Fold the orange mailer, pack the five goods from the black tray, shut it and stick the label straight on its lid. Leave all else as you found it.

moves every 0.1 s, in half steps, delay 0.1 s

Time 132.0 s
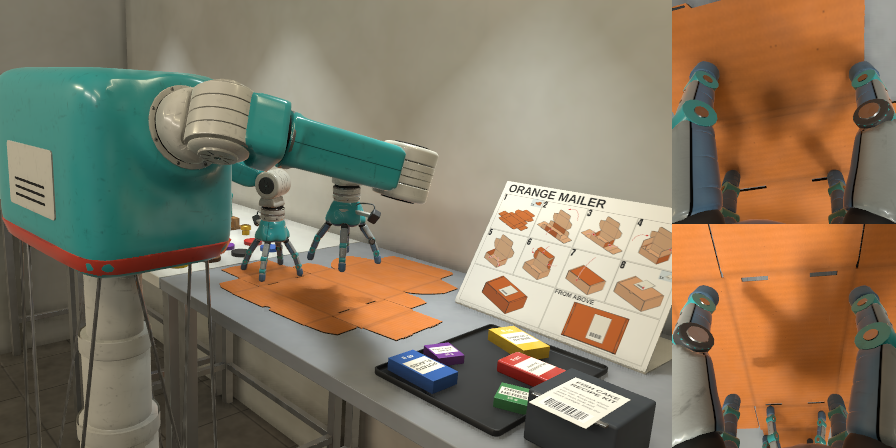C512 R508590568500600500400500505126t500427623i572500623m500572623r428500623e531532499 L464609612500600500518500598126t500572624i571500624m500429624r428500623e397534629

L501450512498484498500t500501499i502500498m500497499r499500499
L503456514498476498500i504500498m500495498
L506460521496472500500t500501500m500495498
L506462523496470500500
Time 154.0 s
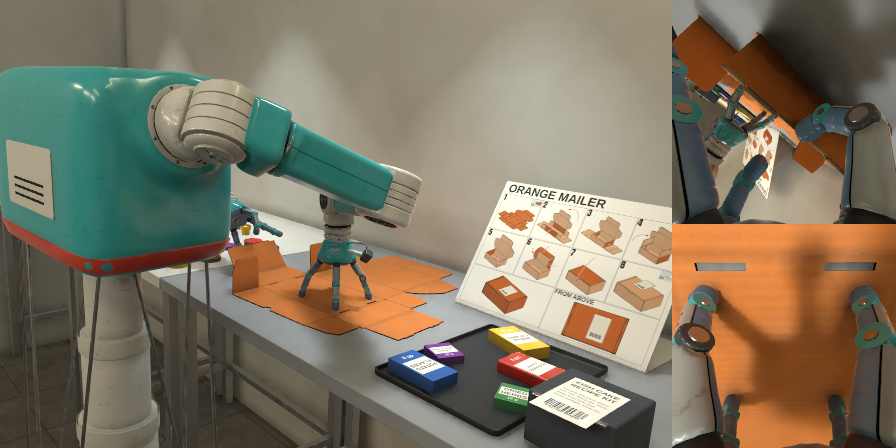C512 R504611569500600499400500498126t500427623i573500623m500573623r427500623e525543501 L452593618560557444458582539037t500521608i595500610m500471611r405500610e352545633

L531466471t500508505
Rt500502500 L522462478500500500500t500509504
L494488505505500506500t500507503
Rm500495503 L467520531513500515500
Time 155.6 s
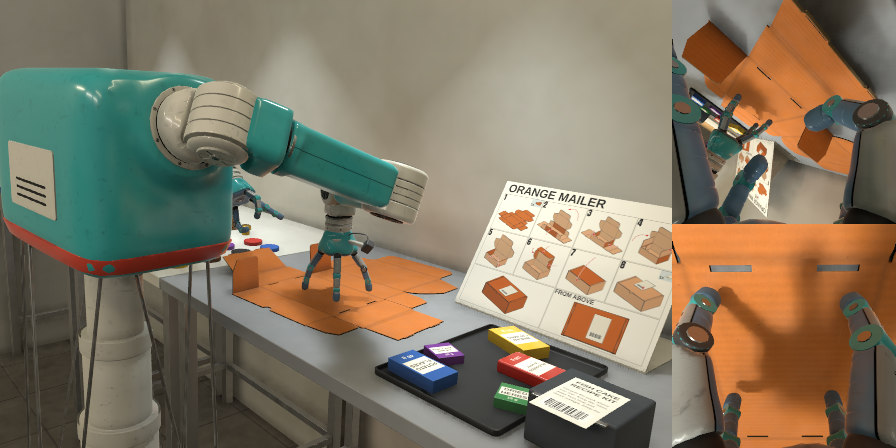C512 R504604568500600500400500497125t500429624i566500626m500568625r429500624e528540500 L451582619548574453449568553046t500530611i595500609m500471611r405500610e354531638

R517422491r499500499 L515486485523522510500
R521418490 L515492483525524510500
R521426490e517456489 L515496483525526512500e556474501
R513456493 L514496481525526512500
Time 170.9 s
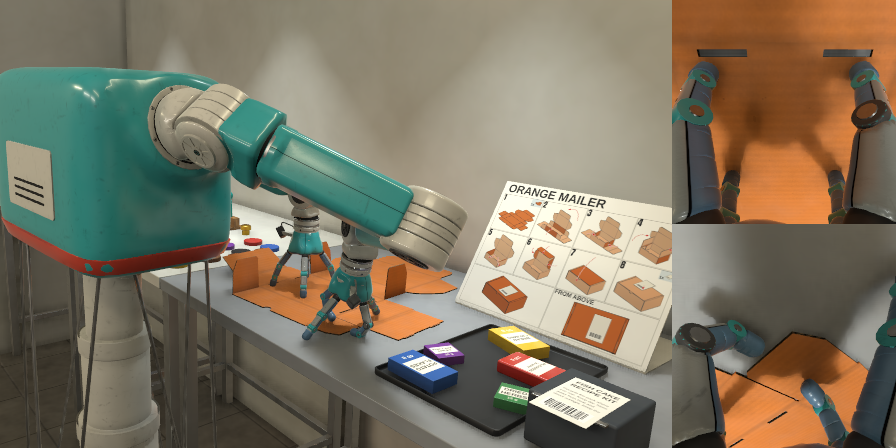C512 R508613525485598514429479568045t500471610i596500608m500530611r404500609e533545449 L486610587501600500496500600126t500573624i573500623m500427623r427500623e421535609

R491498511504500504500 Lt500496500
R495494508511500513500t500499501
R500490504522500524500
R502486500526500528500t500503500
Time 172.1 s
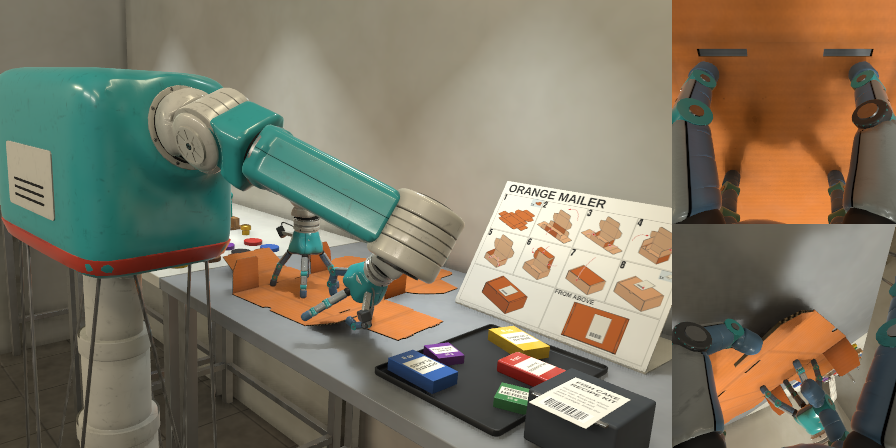C512 R506603526449571549449429549046t500470610i596500608m500530611r404500609e528543432 L486610587501600500496500600126t500572624i572500623m500428623r427500623e421535609

R489472515515500515500t500502502 Lt500498500
R484466521513500513500t500500503
R480466522511500511500t500498504 Li492500503
R474472528t500496504
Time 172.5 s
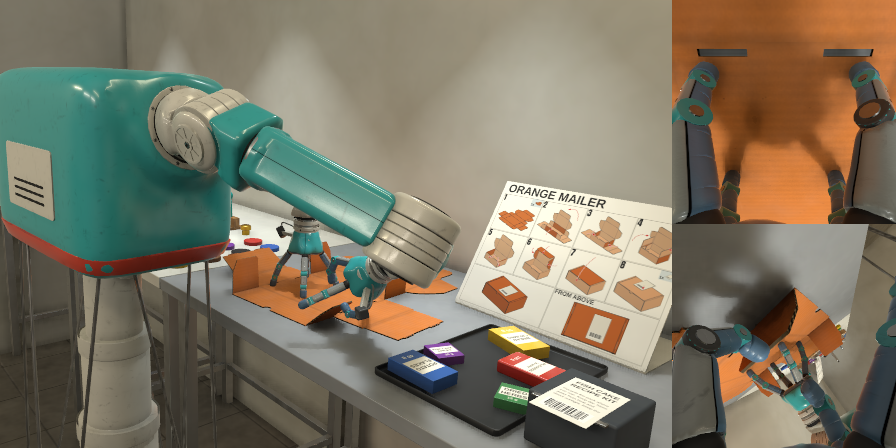C512 R504597529442560555457420542040t500476609i596500608m500530611r404500609e527544430 L486610587501600499496501600126t500572623i572500623m500427623r427500623e421535609

R469480531500500500500t500495503
R465492537489498491500
R460502541481500482500t500495502
R458506543478500476500t500497501
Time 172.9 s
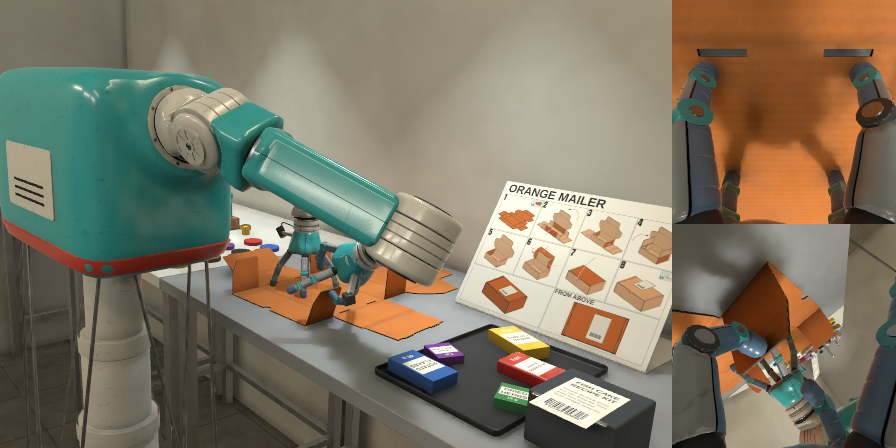C512 R497593535442561554456421542044t500472612i596500608m500530611r404500609e529545435 L486610587501600499496501600126t500572623i572500623m500427623r427500623e421535609

R454512544476500474500 Lt500498501r501500501
R456524546476500474500
R460530545478502478500
R477520528487502487500
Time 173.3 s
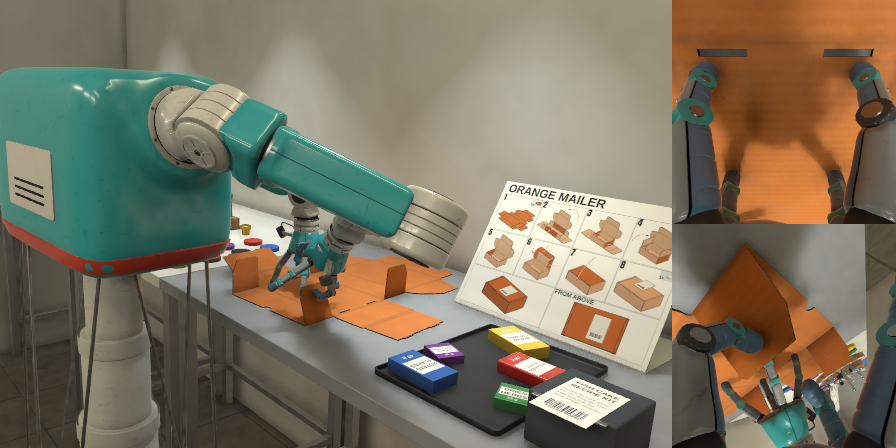C512 R488597544455579542442439554047t500469613i596500608m500530611r404500609e534545453 L486610587501600499496501600126t500572623i572500623m500427623r427500623e421535609

R493506509 Lm500510503
hold
R502500500500500500500
hold
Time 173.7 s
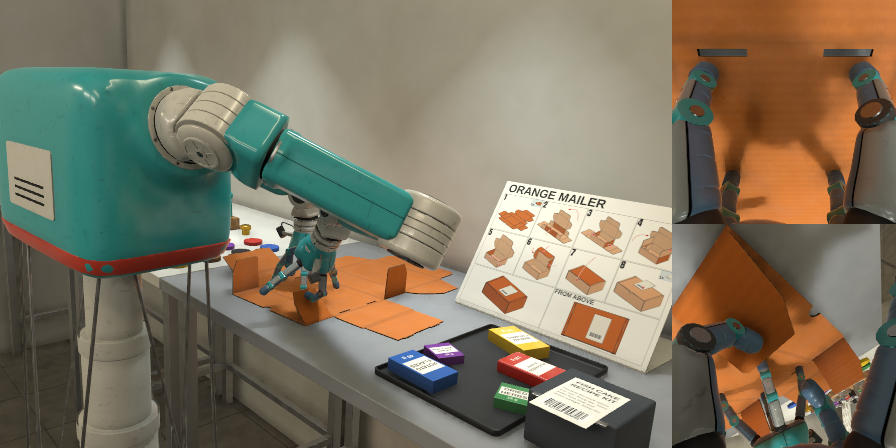C512 R485600547461584538439446558047t500469613i596500608m500530611r404500609e533548460 L486610587501600500496500600126t500572623i572500623m500427623r427500624e421535609

R495512508496500496500t500501500 Lr502500500
R482534519487500487500 Lt500499501i493500503
R478548522483500485500
R485548517487500487500
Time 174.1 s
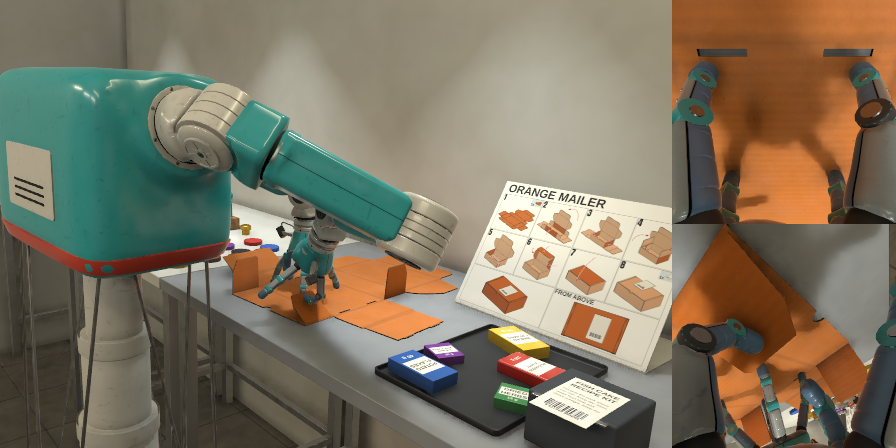C512 R483603548465587534437451560046t500470613i596500608m500530611r404500609e533550465 L486610587501600500496501600126t500573623i573500623m500427623r427500623e421535609

R498516504
R509470491502500502500
R526440476509500511500
R544430460513500513500
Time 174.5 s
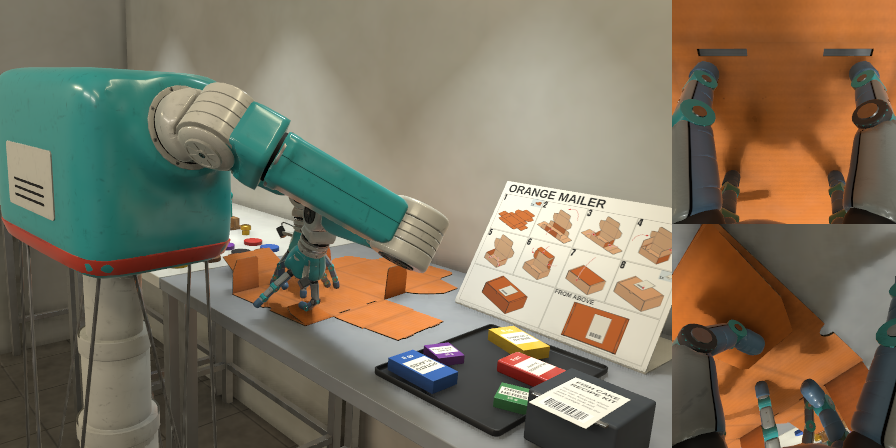C512 R482606550469591529434458562046t500471612i596500608m500530611r404500609e532551470 L486610587501600500496500600126t500573623i573500624m500427623r427500623e421535609

R559442445513500513500 Lm500510504
R572460434513500515500t500500499 Li493500502
R578478432509500511500 Lt500498500
R577494440 Lr501500501
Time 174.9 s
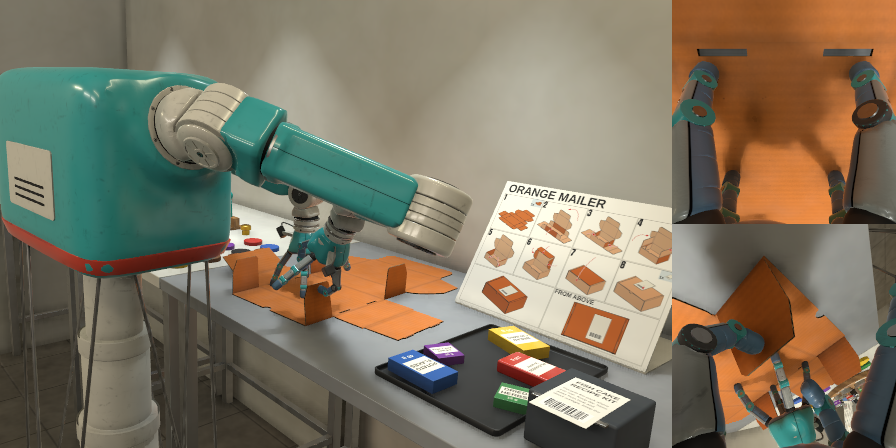C512 R494594538461584538439446558046t500470613i596500608m500530611r404500609e535539449 L486610587501600499496501600126t500573624i573500624m500427623r427500623e421535609

R578504453498498498500t500500499
R579510465493500493500
R580516477489500489500
R583522489485500485500
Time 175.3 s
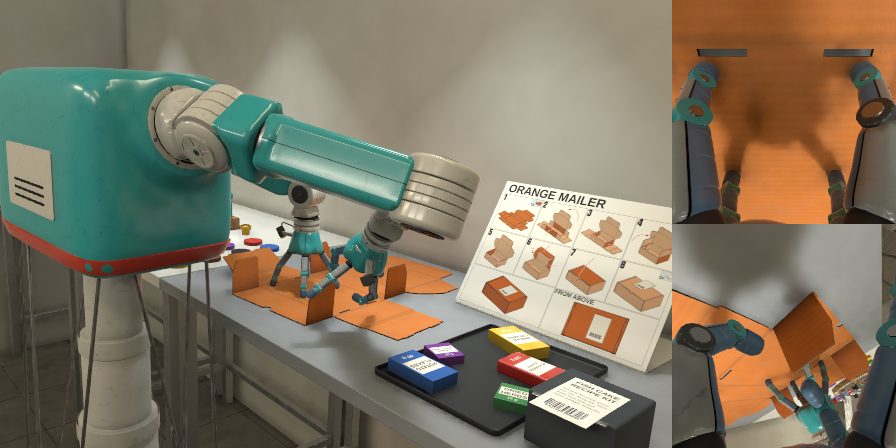C512 R511594527461584537439446558046t500470611i596500608m500530611r404500609e534531437 L486610587501600499496501600126t500573623i572500623m500427623r427500623e421535609

R584526501481500482500e511496531
R583530511480500480500
R577534515482500480500
R565536514483500483500 Lm500509503
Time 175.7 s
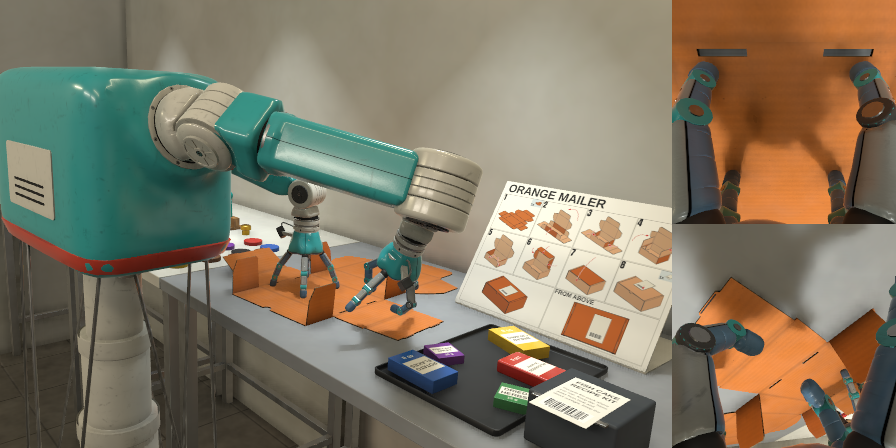C512 R529600526472592526433462564046t500470611i596500608m500530611r404500609e536531443 L486610587501600499496501600126t500573623i573500623m500427623r427500623e421535609

R553534511485500485500
R541534510489500487500
R527534508493502491500
R513534507496502496500 Lt500498501r502500500
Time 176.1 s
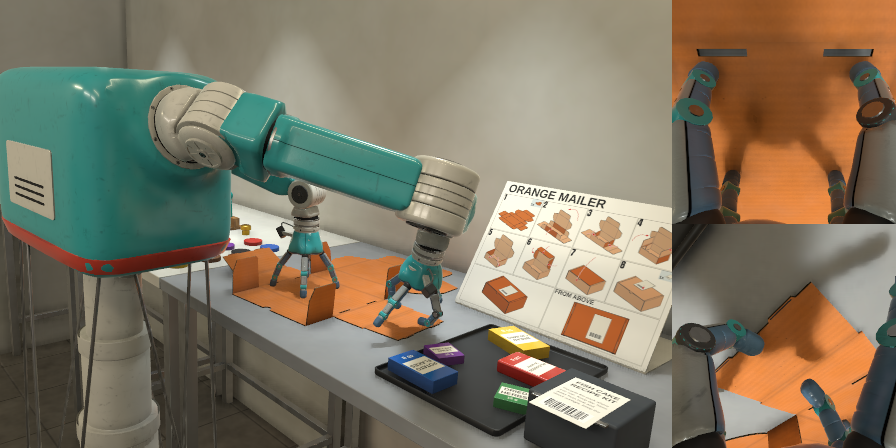C512 R541608528483597516429476567046t500470611i596500608m500530611r404500609e537534452 L486610587501600499496501600126t500573623i573500623m500427623r427500623e421535609

R506526505498500498500
hold
R502502500
hold
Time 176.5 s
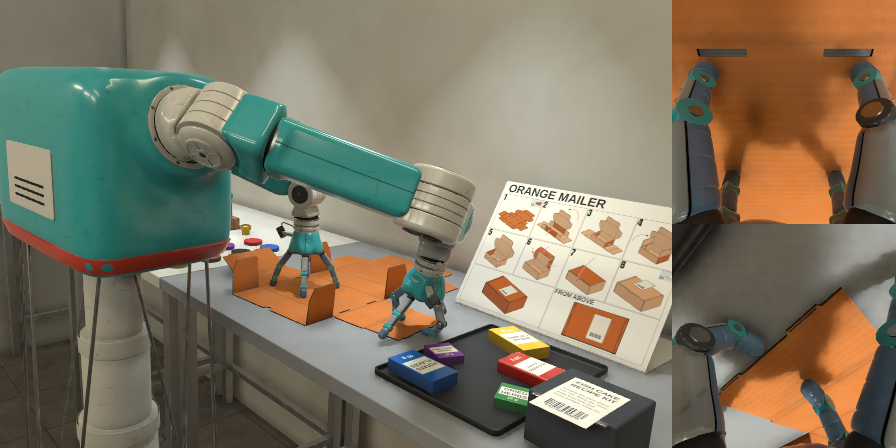C512 R543613529485598514429479567045t500471610i596500608m500530611r404500609e537537455 L486610587501600499496501600126t500573623i573500623m500427623r427500623e421535609

Rt500499501
R498500504 Lr502500501
R493498507504500504500 Li494500502m500509502
R489496511506500505500 Lt500497502
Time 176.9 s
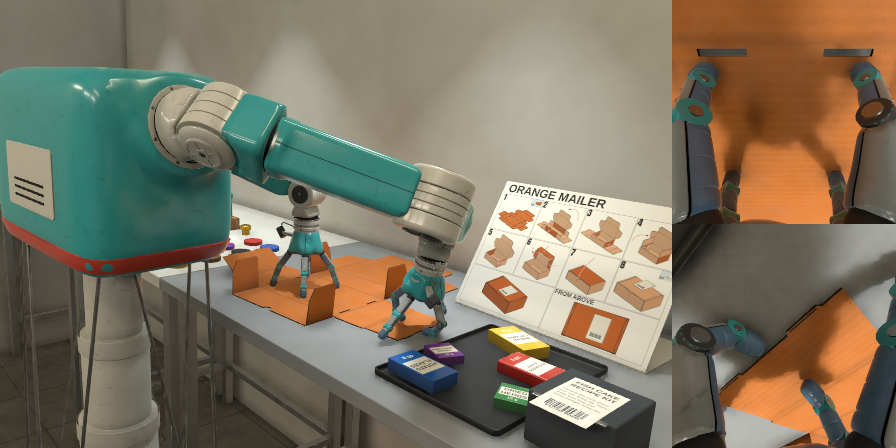C512 R543613529485598514429480568045t500471610i596500608m500530611r404500609e537537455 L486610587501600499496501600126t500573623i572500623m500427623r427500623e421535609

R489498511t500499501 Lr502500502
R493496509507500509500t500499501 Lm500509503
R498494504516498519500 Li494500503
R500488502524500526500t500502500 Lm500509504
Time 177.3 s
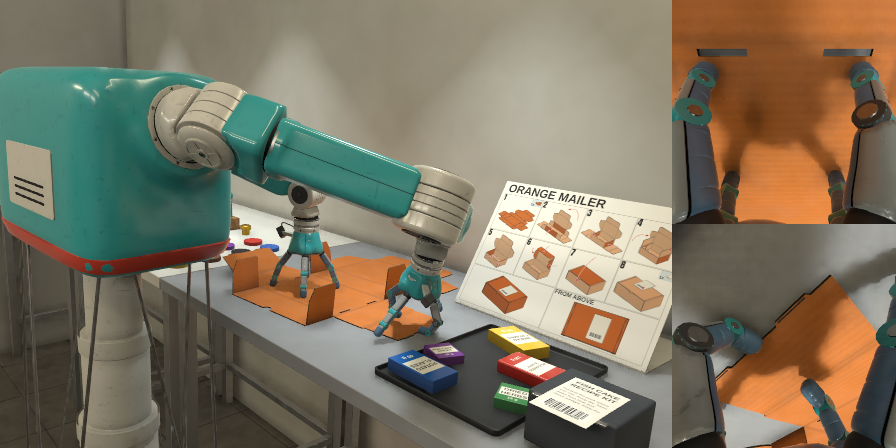C512 R541612531482597518430474567048t500468612i596500608m500530611r404500609e537538454 L486610587501600500496500600126t500573624i573500623m500427622r427500623e421535609

R500482502526500528500t500503500
R500478502528500528500t500504499
R500474502528500528500t500506499
R500472504528500528500t500507498 Lt500498500r502500500
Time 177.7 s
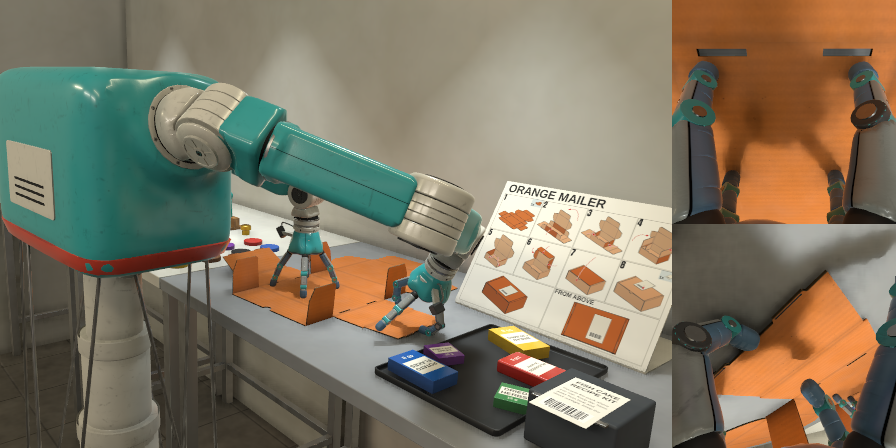C512 R541609531464587534437451560050t500466613i596500608m500530611r404500609e535540449 L486610587501600500496500600126t500572624i573500623m500427623r427500624e421535609

R497474506526498526500t500507498
R495478506524498524500t500508497
R493482507518500520500e494512497 Li493500502
R491482509515500517500t500506499
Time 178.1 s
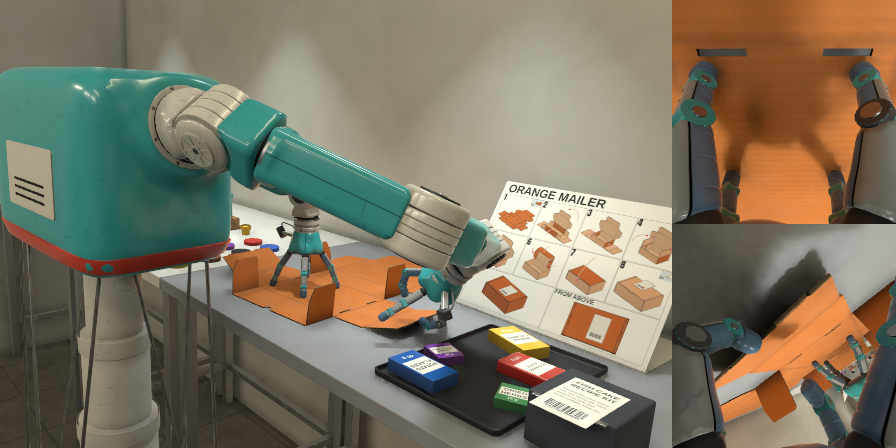C512 R541603531450572548448430550047t500469611i596500608m500530611r404500609e533544445 L486610587501600499496501600126t500573623i573500623m500427623r427500623e421535609

R487474513515498515500
R482468519515498515500t500502502
R478464522513500513500t500500503
R476470524509500511500t500498503
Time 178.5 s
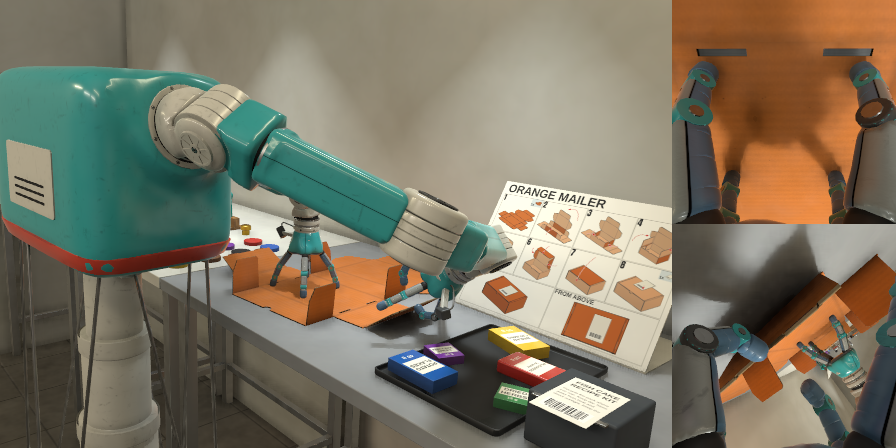C512 R539598532443561555456421542041t500475608i596500608m500530611r404500609e532545445 L486610587501600499496501600126t500573623i573500623m500427623r427500623e421535609

R474480526507500507500t500496504 Lr502500501
R472476528t500495504
R469460529502500502500t500494504
R487468515496500500500t500494503
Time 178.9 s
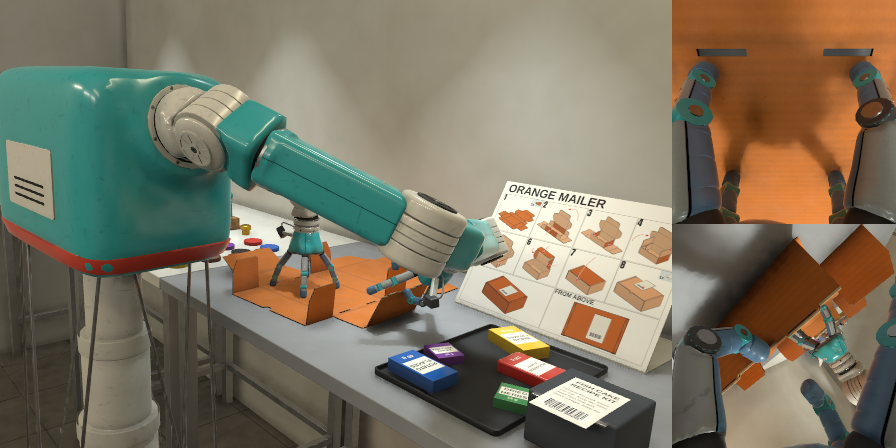C512 R534592537440556558460417538041t500475610i596500608m500530611r404500609e532545445 L486610587501600499496501600126t500573623i573500623m500427623r427500623e421535609

R517500485491500491500
R539526465485500485500e507478493
R546534460482500480500e509472493
R535524469483500483500e506480497 Lt500497501
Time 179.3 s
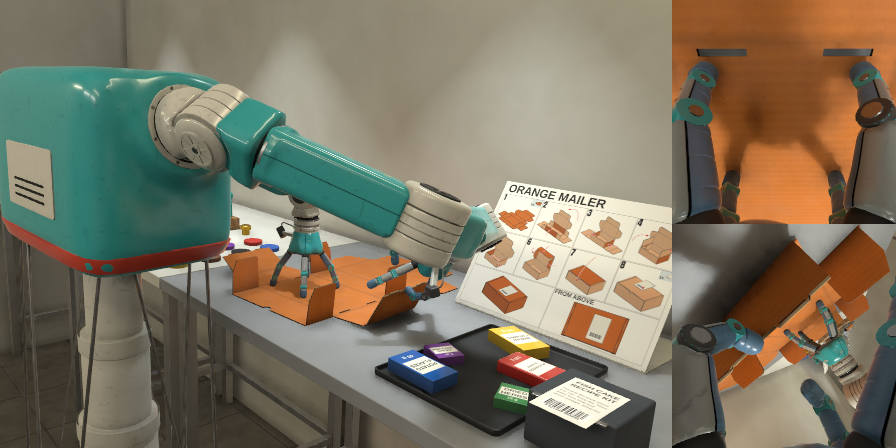C512 R536591535444563554455422543047t500470612i596500608m500530611r404500609e533541444 L486610587501600499496501600126t500573623i573500623m500427623r427500623e421535609

R519512484t500501499
Lt500497501
Lt500496502
hold
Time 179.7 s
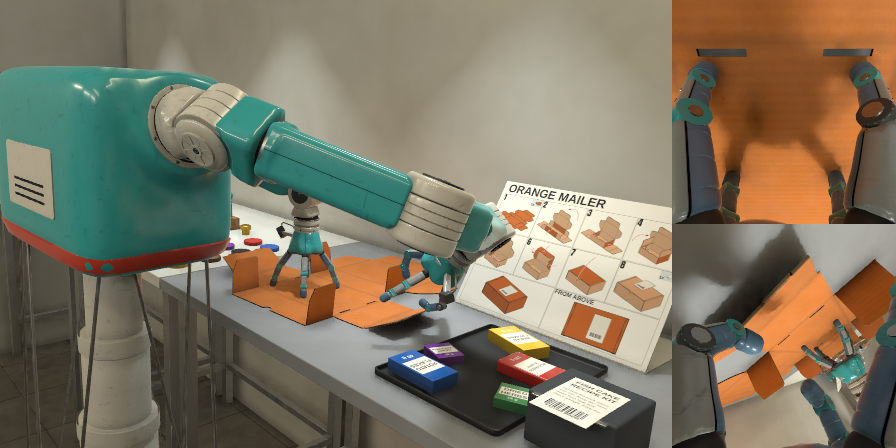C512 R541594530449571549449429549046t500470612i596500608m500530611r404500609e534539443 L486610587501600499496501600126t500573623i573500623m500427623r427500623e421535609

hold
hold
R502502504 Lt500496502r502500502
hold
hold
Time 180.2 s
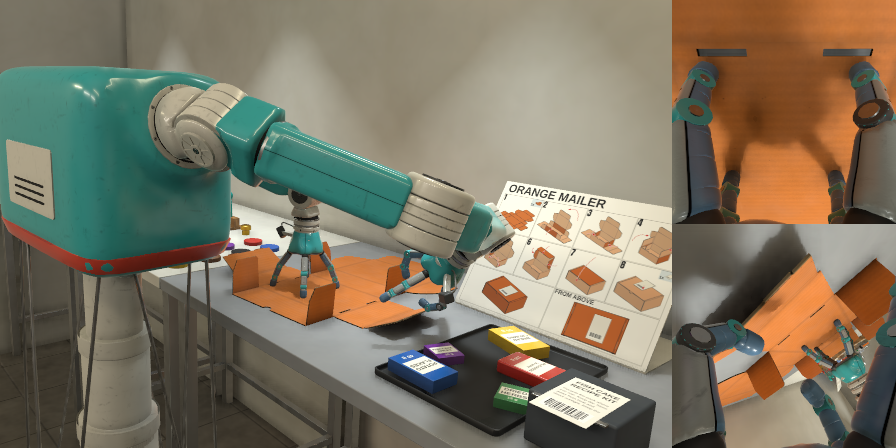C512 R541595531449571549449429549046t500470612i596500608m500530611r404500609e534539444 L486610587501600500496500600126t500572624i573500623m500427623r427500623e421535609

hold
Rt500503501i497500503m500499502r503500503 Lt500496501r502500500
Rt500516506i485500512m500499509r520500514
Rt500532507i451500523m500494516r549500523 Lt500497501
Rt500543500i433500521m500489516r566500520 Lt500497501
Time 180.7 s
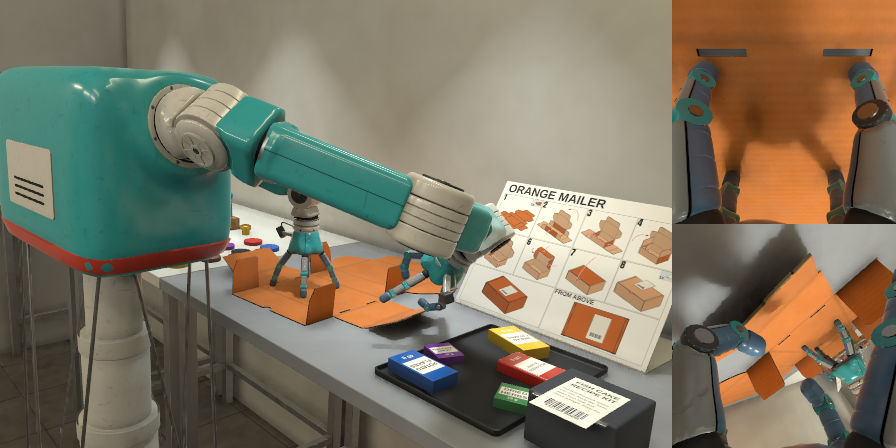C512 R541595531449571549449429549042t500475614i593500611m500530614r408500612e534539444 L486610587501600500496500600126t500572624i573500623m500427623r427500624e421535609

Rt500539492i437500511m500490510r561500510
Rt500523491m500491503r538500502
Rt500510495i479500498 Lt500498501
Rt500502499i491500498r507500498 Lr503500501
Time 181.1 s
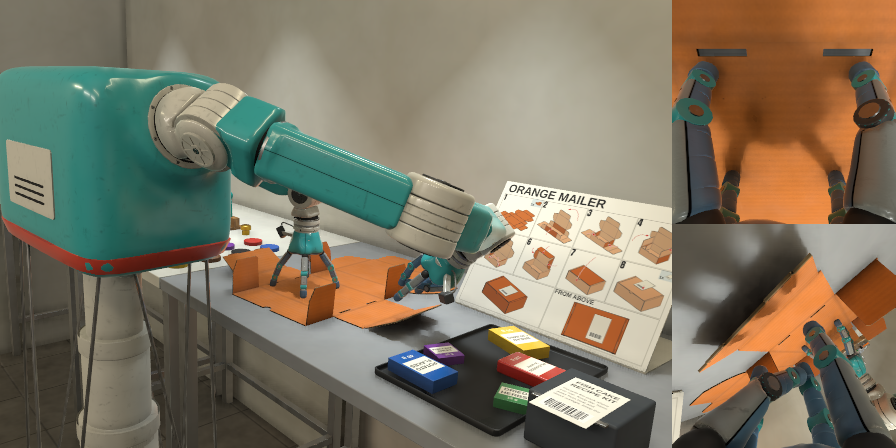C512 R541595531449571549449429549000t500519614i526500632m500523631r473500632e534539444 L486610587501600500496500600126t500572623i573500623m500427623r427500623e421535609

Rt500499501i493500493m500490493r508500494
Rt500489506i495500480m500491479r506500480
Rt500482510i501500466m500493466r501500466
Rt500484508i506500470m500498465r497500466
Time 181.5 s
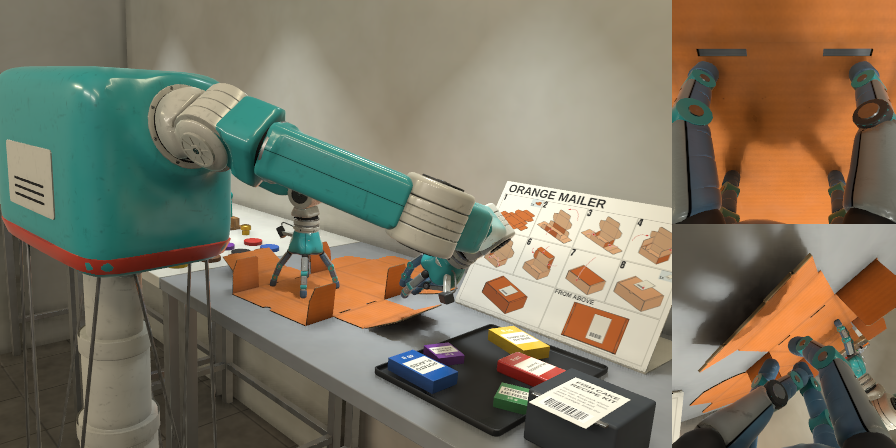C512 R541595531449571549449429549000t500519614i512500624m500521626r487500625e534539444 L486610587501600500496500600126t500573623i573500623m500427623r427500623e421535609

Rt500487506m500497473r494500479
Ri504500493m500503491r495500493
Rt500496501i504500498m500503497r496500498 Lt500498501
Ri502500497m500501498r497500498 Lt500499500
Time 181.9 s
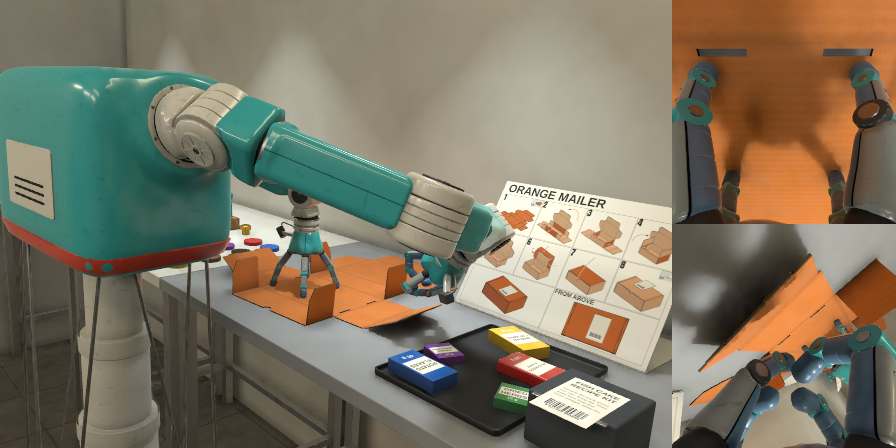C512 R541595531449571549449429549002t500503621i517500594m500518593r484500593e534539444 L486610587501600500496500600126t500573623i573500623m500427623r427500623e421535609

R483496492r498500498 L498510500
R448490477 L500490498
R423486465498500498500 L509480489e513482493
R411488464 L524478474502502500500i499500501r501500500
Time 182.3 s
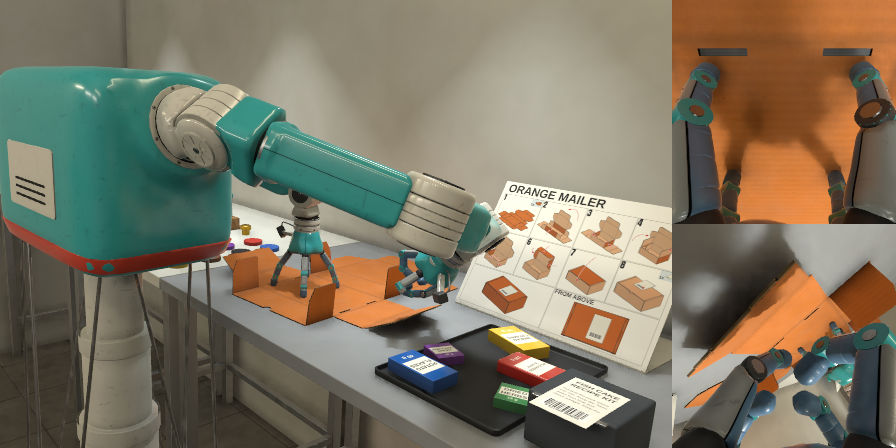C512 R536594529449571549449429549006t500500623i519500591m500519591r481500591e533538439 L486609587500600500496500600126t500572623i570500624m500430624r428500623e421534609

R408496468 L537484461t500501500i504500499m500496499r499500500
R410504474498500500500 L544494456i505500498m500493497r498500499
R409508482498500498500e492486477 L539502461i504500498m500493497
R407512486498500498500e495490486 L526510474
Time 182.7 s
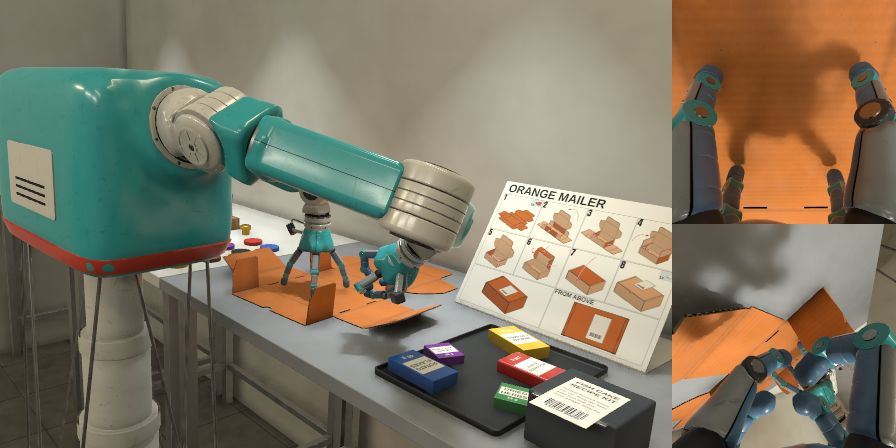C512 R517593522450572548448431550006t500500623i519500591m500519591r481500591e530533429 L494607580500600500497500600126t500573623i570500624m500432625r428500624e428533600

R409516488498500498500 L513514485r499500500
R414520493496500498500 L505518492
R427524504 L502518498m500499500
R444528517 L500516500
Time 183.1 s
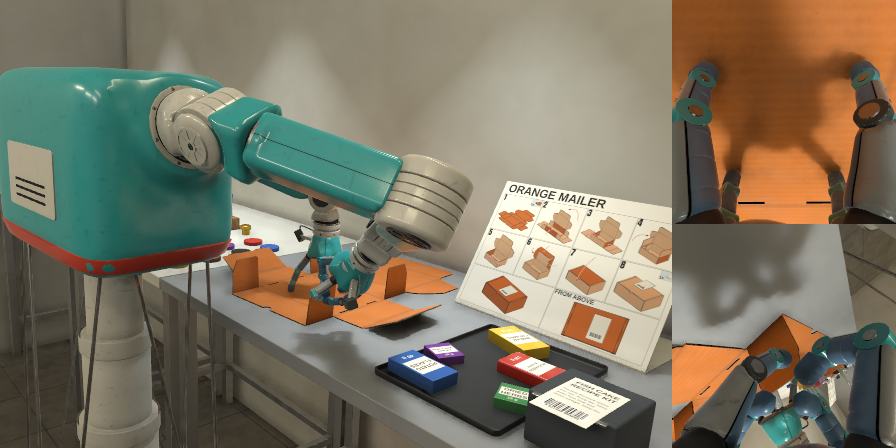C512 R498597520452574547447433551006t500500623i519500591m500519591r481500591e529533427 L498610576500600500497500600126t500573623i573500623m500428623r427500623e431535593

R460524527 L500518500
R469518529 Lt500499500
R484512527 L498518500i499500501
R500508520
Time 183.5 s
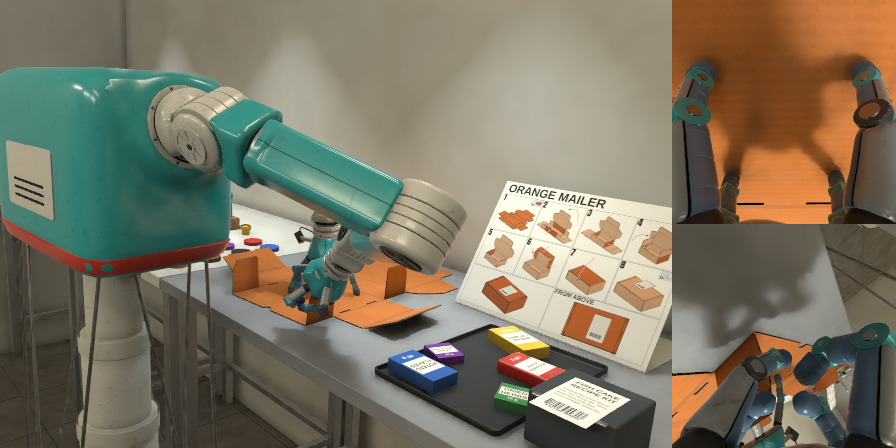C512 R488602525452574546447433552006t500500623i519500591m500519591r481500591e529541433 L498610576501600499497501600126t500574623i574500622m500427623r427500623e431536593

R511506513 Li498500501m500501501
R511506509 Lr501500500
R511502509 Lt500498501
R511496511 Li497500501m500502501
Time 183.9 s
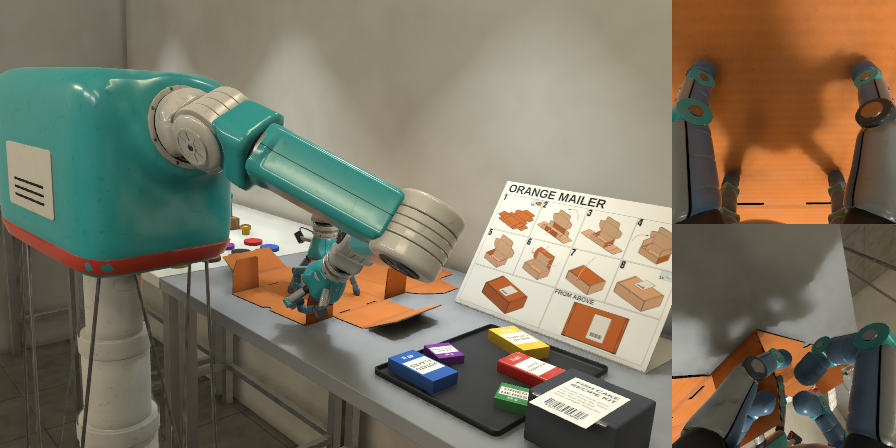C512 R488604528452574546447433552006t500500623i519500591m500519591r481500591e529544435 L498610576501600499497501600126t500573623i574500623m500426623r427500623e431536593

R513486511
R515478513t500500501
R519474518
R522472522 Li497500502r501500501
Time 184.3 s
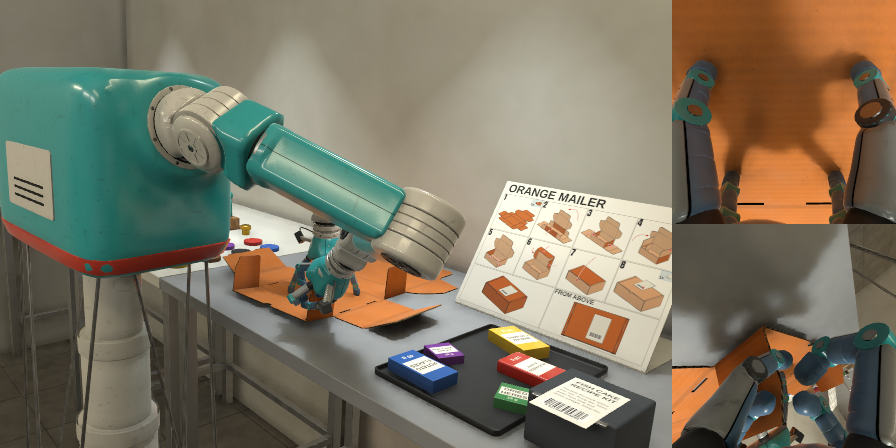C512 R490602530451574546447433552005t500501622i519500591m500519591r481500591e530543437 L498610576501600499497501600126t500573623i574500623m500426623r427500623e431536593

R526472524 Lt500497501
R528472526 Lm500503501
R530476529t500498501
R531480531 Li496500501r502500501
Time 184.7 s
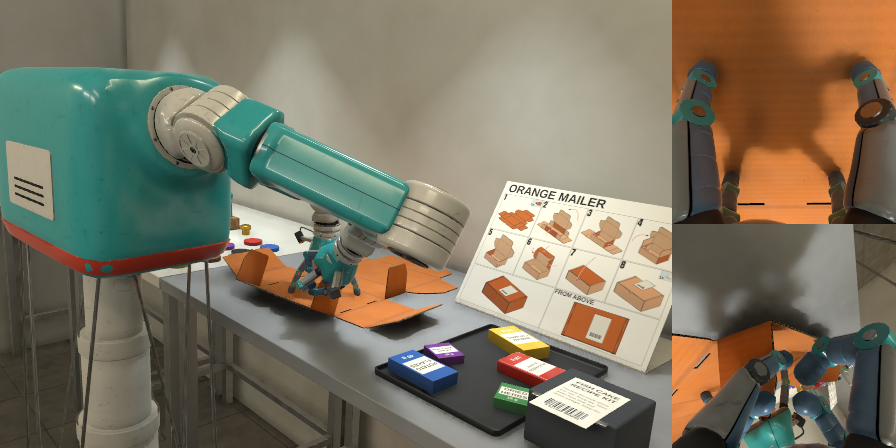C512 R494597534451574546447433552004t500501623i519500591m500519591r481500591e532541440 L498610576501600500497500600126t500573623i573500623m500426623r427500623e431536593

R531484531t500497501 Lm500504501
R531488531 L496518498502500500500
R533494533t500496502
R533498533t500495502 Lt500497501
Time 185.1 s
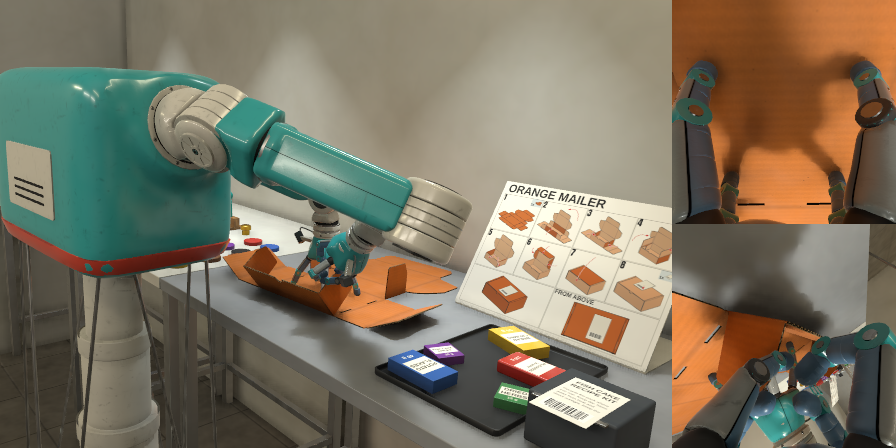C512 R499593539451574546447433552003t500502622i519500591m500519591r481500591e534541444 L498610576501600500497500600126t500573623i573500623m500426622r427500623e431536593

R531504531t500494503 Lm500505502r503500501
R530508529
R526510524t500493504 Li495500502
R522512520
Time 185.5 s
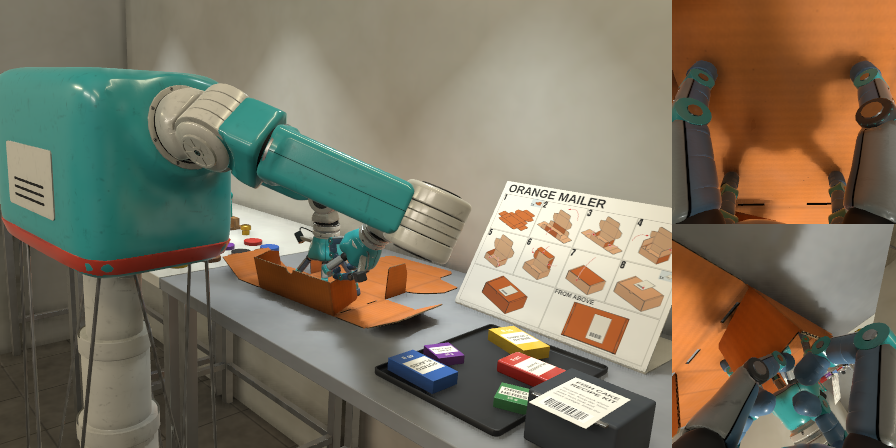C512 R505593546451574546447433552003t500503621i519500591m500519591r481500591e534542450 L498610576501600500497500600126t500573623i574500623m500426622r426500623e431536593

R515510513t500492504 Lt500496502m500506503
R507508507t500491505
R502498500 Lr504500502
R498482498t500490505 Lm500507503
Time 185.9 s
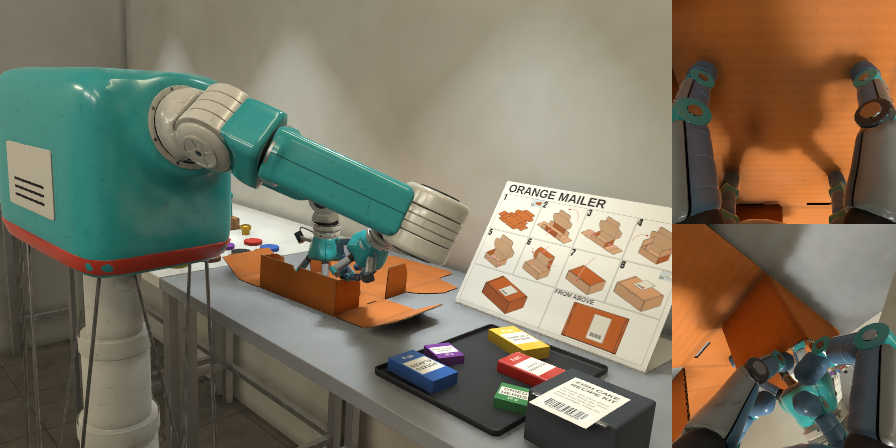C512 R508594549452574546447433551003t500503622i519500591m500519591r481500591e534544453 L498610576501600500497500600126t500573623i573500623m500426622r427500623e431536593

R496468498
R496458496e508472495 Li494500503
R503460490t500497501 Lm500507503
R517466485t500499500
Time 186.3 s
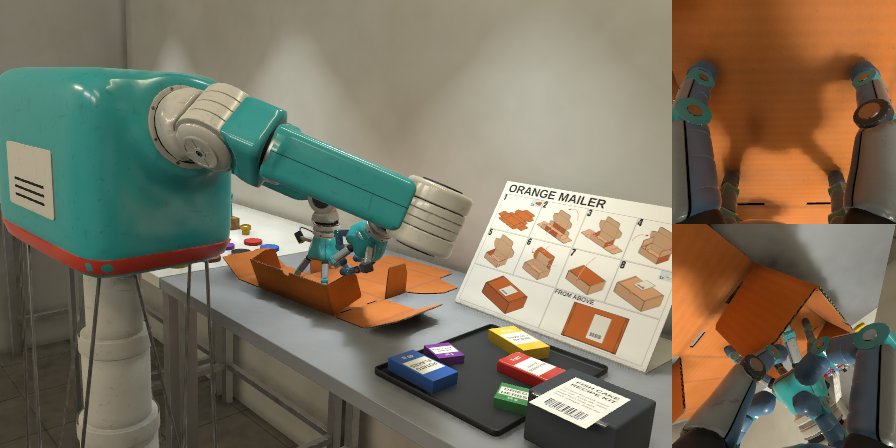C512 R507588548452574546447433552012t500494626i519500591m500519591r481500591e536540452 L498610576501600500497500600126t500573623i573500623m500426623r427500623e431535593

R538480477500500500500t500505498 Lm500508503
R563496469t500507497 Li494500502
R558504475
R533502487 Lr504500501
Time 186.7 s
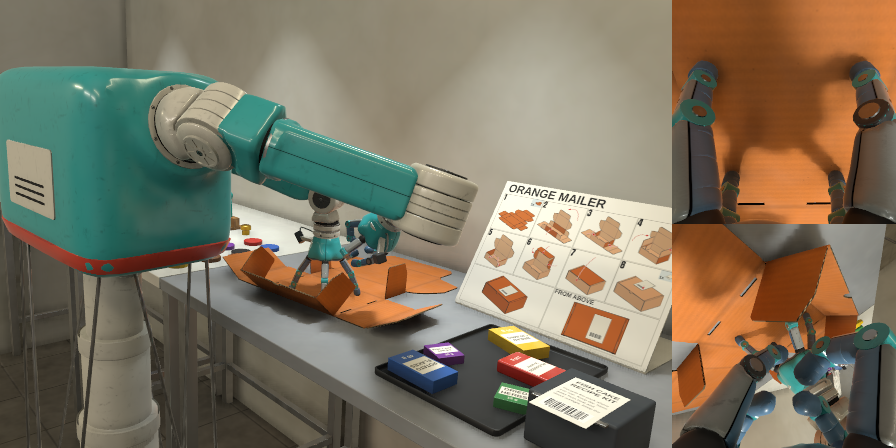C512 R515584544452575546446433552009t500497625i519500591m500519591r481500591e536536447 L498610576501600500497500600126t500573623i573500623m500426623r427500623e431535593

Li494500502
Lm500508503
Lr504500502
R500502496500508500500 Lm500509503
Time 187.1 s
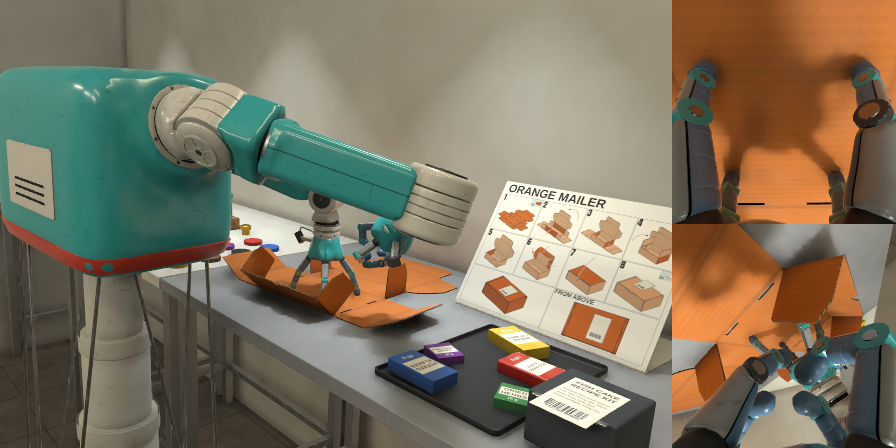C512 R519584542452574546446433552006t500500623i519500591m500519591r481500591e536536446 L498610576501600500497500600126t500573623i573500623m500426623r427500623e431535593

R501508484500522500500 Lt500495501
R502510476498532500500
R502510474498536500500 Li493500502
R502512476498536500500
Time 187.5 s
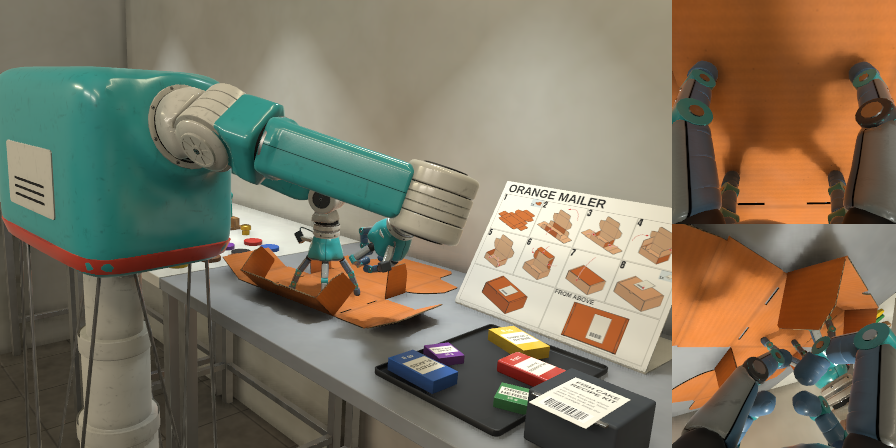C512 R520586539461575553456434561006t500500623i519500591m500519591r481500591e535534440 L498610576501600500497500600126t500572623i573500623m500427623r427500623e431535593

R502512474500536500500
R502512474500536500500 Li493500503r505500502
R502512476498536500500
R502512476498536502500 Lt500497502m500510503
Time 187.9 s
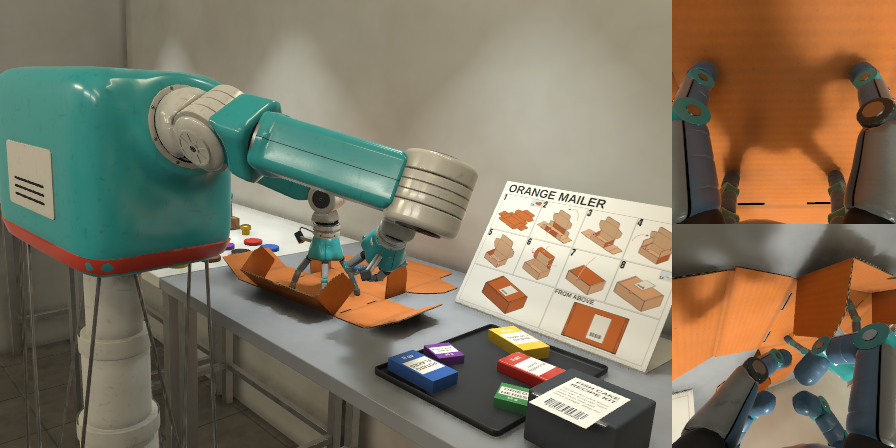C512 R520589533477576561474435571006t500500623i519500591m500519591r481500591e532530431 L498610576501600500497500600126t500572623i573500623m500427623r427500623e431535593

R502512476500536502500
R502510476500536500500e486500475
R502510476498536500500e486506477 Lm500510504
R502512476498536500500 Lr505500501
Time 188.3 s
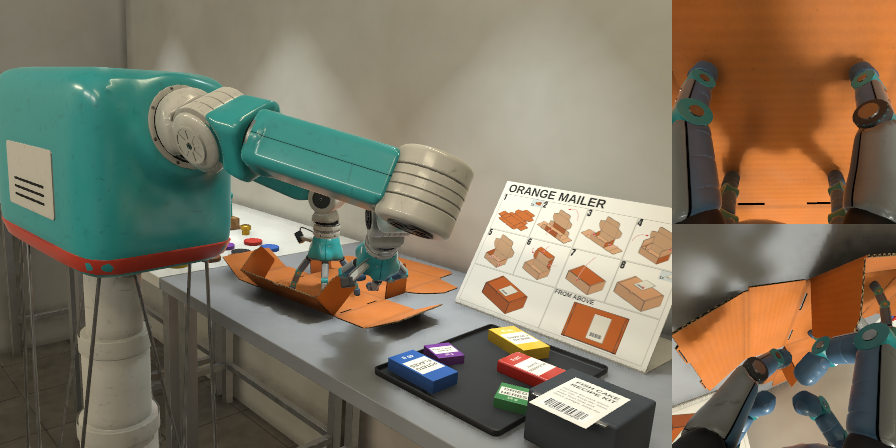C512 R521592528494576564493435576006t500500623i519500591m500519591r481500591e529529425 L498610576501600500497500600126t500572624i573500623m500427623r427500623e431535593

R502512476500536500500
R502512476500536500500
R504512478498536500500 Lt500497501
R504512478498536500500 Li493500503
